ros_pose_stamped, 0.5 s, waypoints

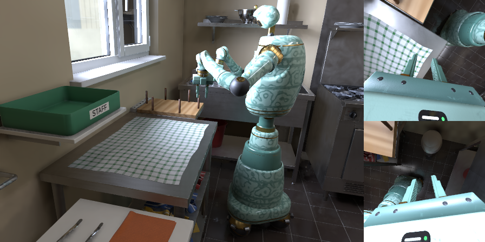R 405 -255 1042, 23 12 -97, 43 -90 -1, 36. L 397 299 1046, 2 -9 -100, -96 -26 1, 37. Base. Camera 157 1742 1413, 22 -91 -34, -97 -25 3
right_pose: {position: {x: 0.4052, y: -0.2551, z: 1.0416}, orientation: {x: -0.967, y: -0.216, z: -0.128, w: 0.032}}
right_gripper: {position: 0.0361}
left_pose: {position: {x: 0.3973, y: 0.2986, z: 1.0455}, orientation: {x: 0.794, y: -0.606, z: 0.036, w: 0.031}}
left_gripper: {position: 0.0368}
base: {forward: 0.0000, left: 0.0000, turn_left: 0.000}

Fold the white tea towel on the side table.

right_pose: {position: {x: 0.4055, y: -0.2544, z: 1.0410}, orientation: {x: -0.968, y: -0.212, z: -0.127, w: 0.030}}
left_pose: {position: {x: 0.3979, y: 0.2992, z: 1.0457}, orientation: {x: 0.794, y: -0.606, z: 0.035, w: 0.031}}
base: {forward: -0.0485, left: 0.0377, turn_left: 0.004}
